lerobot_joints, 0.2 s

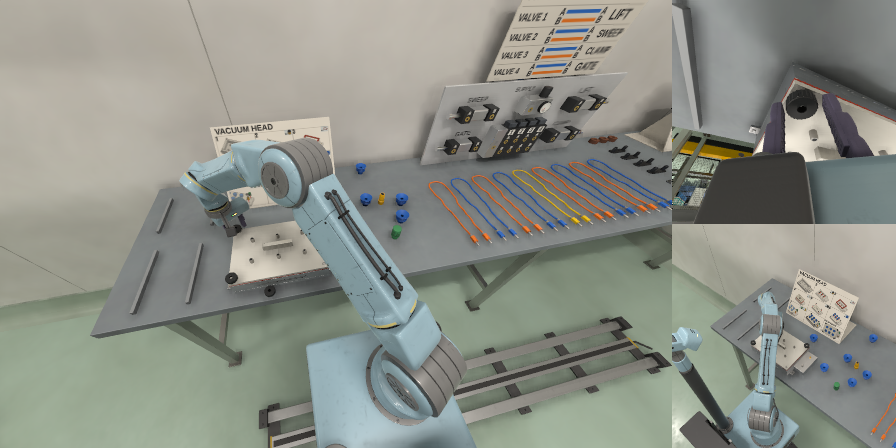R joints -29 47 21 76 -37 71 -4, 527 398 81, 0 0 -100, 59 -81 0, 39. Torso joints 499. Base. Camera 17 168 624, 65 -14 -75, -21 -98 0
{"j1.pos": -28.9, "j2.pos": 47.1, "j3.pos": 20.7, "j4.pos": 75.5, "j5.pos": -36.6, "j6.pos": 71.1, "j7.pos": -4.0, "grip.pos": 54, "t1.pos": 499.3, "forward.pos": 0.0, "left.pos": 0.0, "turn_left.pos": 0.0}

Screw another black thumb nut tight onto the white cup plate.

{"j1.pos": -25.7, "j2.pos": 46.9, "j3.pos": 26.1, "j4.pos": 77.7, "j5.pos": -41.0, "j6.pos": 71.0, "j7.pos": -27.2, "grip.pos": 54, "t1.pos": 499.3, "forward.pos": 0.0, "left.pos": 0.2, "turn_left.pos": 0.0}
